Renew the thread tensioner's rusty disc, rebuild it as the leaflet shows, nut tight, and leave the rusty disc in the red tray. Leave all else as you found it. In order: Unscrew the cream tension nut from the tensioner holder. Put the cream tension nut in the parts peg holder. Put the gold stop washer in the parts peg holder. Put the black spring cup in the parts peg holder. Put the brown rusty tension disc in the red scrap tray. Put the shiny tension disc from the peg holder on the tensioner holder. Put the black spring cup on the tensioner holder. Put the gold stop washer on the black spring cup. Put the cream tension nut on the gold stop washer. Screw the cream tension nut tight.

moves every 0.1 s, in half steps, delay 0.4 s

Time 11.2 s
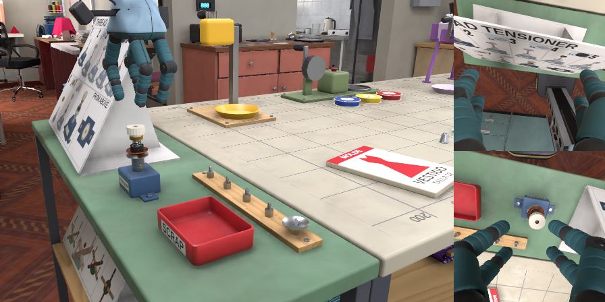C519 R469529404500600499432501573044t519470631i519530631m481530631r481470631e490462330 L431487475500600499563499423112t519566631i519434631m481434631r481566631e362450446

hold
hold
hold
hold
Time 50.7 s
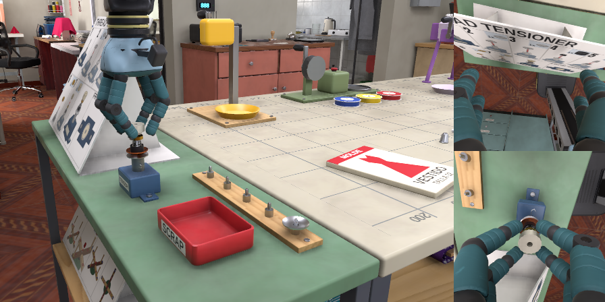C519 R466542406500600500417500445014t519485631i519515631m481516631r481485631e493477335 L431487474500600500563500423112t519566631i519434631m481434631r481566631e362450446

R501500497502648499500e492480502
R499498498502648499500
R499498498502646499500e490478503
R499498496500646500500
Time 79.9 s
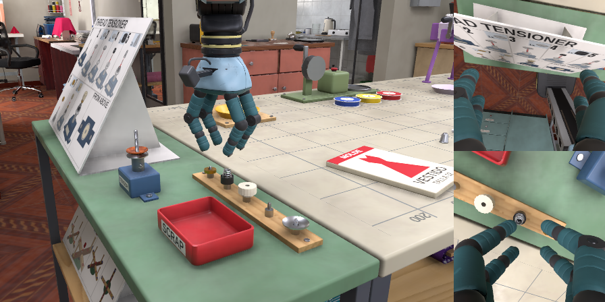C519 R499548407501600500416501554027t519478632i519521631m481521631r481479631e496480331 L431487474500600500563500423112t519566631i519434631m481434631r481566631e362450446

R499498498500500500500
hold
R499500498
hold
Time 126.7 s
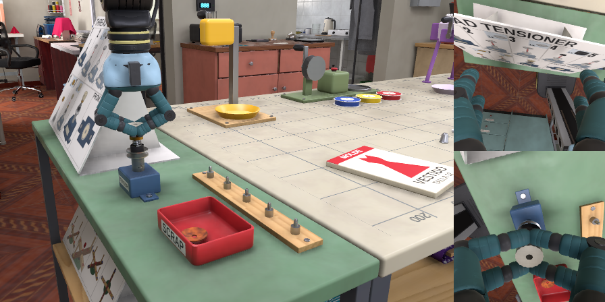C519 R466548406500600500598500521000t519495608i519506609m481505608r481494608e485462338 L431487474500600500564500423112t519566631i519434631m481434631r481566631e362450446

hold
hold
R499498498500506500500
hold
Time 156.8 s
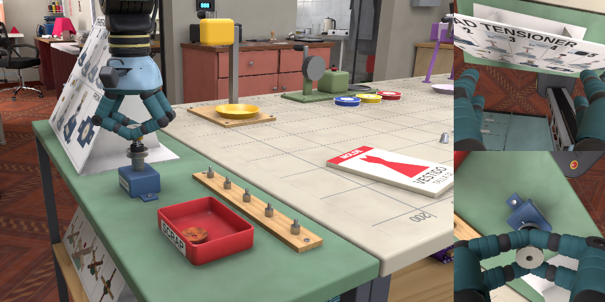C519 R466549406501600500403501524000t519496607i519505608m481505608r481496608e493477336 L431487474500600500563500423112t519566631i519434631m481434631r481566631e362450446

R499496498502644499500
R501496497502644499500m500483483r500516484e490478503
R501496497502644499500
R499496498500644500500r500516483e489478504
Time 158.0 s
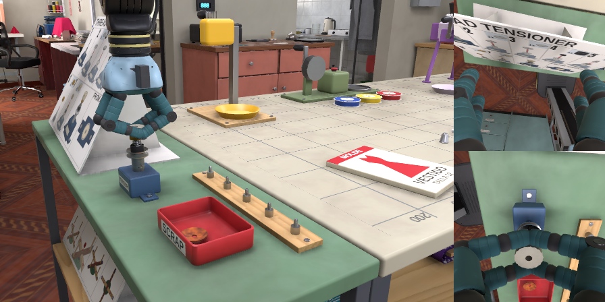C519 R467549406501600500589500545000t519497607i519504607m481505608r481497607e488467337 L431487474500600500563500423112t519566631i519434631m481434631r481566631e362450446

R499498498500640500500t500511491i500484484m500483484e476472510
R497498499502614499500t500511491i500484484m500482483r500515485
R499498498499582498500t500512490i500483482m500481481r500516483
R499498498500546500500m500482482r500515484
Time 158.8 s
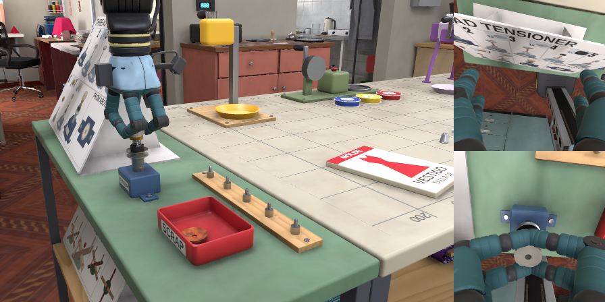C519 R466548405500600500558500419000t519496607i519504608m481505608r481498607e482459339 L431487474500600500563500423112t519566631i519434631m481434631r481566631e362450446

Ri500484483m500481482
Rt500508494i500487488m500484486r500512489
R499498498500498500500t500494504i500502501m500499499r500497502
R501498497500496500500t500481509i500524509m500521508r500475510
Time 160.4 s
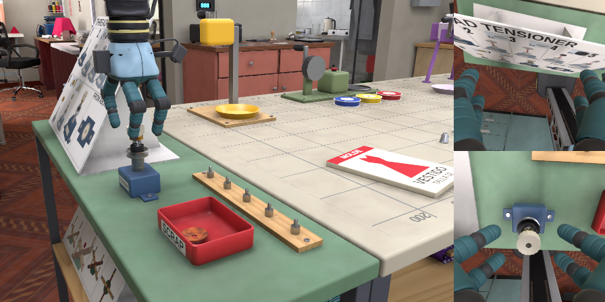C519 R466542405500600500557500418058t519463619i519537619m481537619r481463619e482456337 L431487474500600500563500423112t519566631i519434631m481434631r481566631e362450446

R496442468498476501500
R498464480498480501500
R498482488
hold
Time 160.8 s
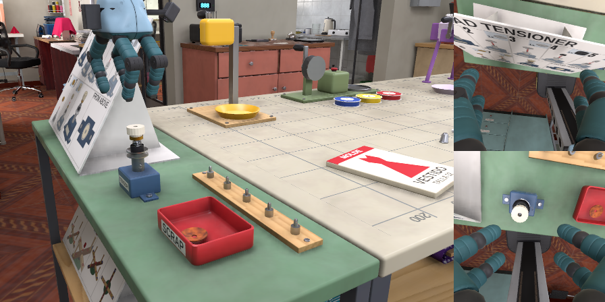C519 R465527399501600501566500425058t519463619i519537619m481537619r481463619e482449329 L431487474500600500564500423112t519566631i519434631m481434631r481566631e362450446

hold
R499498496
hold
hold
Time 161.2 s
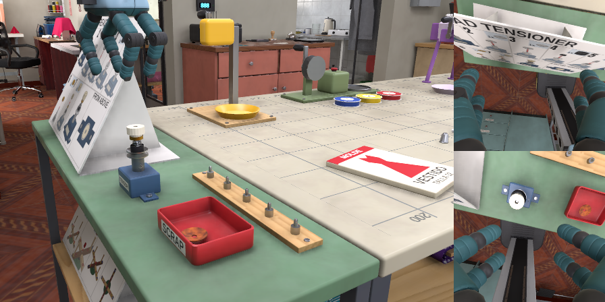C519 R465521396500600500573500432058t519463619i519537619m481537619r481463619e483447324 L431487474500600500564500423112t519566631i519434631m481434631r481566631e362450446

hold
hold
hold
hold
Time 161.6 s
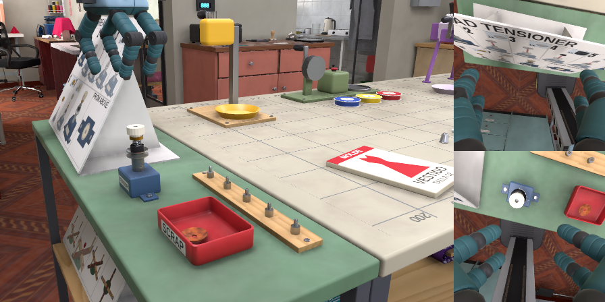C519 R465521396500600500573500432058t519463619i519537619m481537619r481463619e483447324 L431487474500600500563500423112t519566631i519434631m481434631r481566631e362450446

hold
hold
hold
hold
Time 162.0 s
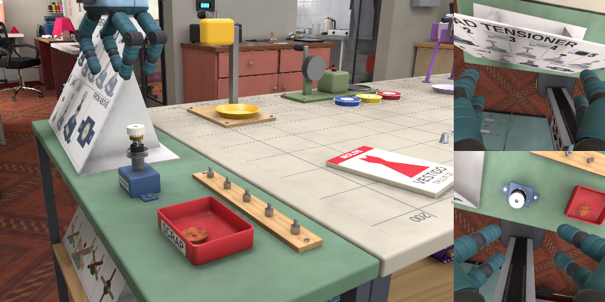C519 R465521396500600500573500432058t519463619i519537619m481537619r481463619e483447324 L431487474500600500563500423112t519566631i519434631m481434631r481566631e362450446

done
